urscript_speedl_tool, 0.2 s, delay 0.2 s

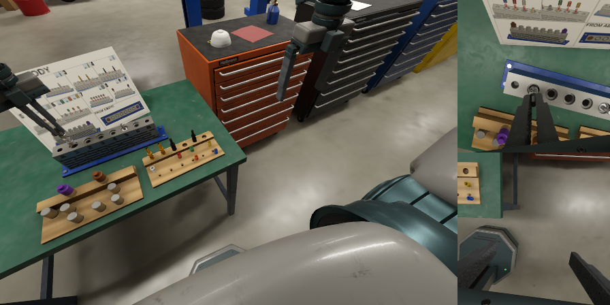R 211 296 447, 0 100 0, 92 0 39, 128. L -566 410 395, 0 100 0, 61 0 79, 8. Base. Camera 583, 0 80 59, 100 0 0

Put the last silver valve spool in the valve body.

speedl(in_tool([0.000, 0.000, 0.000, 0.00, 0.00, 0.00]), a=5) # right
rq_move(0) # right
speedl(in_tool([0.001, 0.002, 0.088, 0.00, 0.00, 0.00]), a=5) # left
rq_move(254) # left
set_base([0.000, 0.000, 0.00])
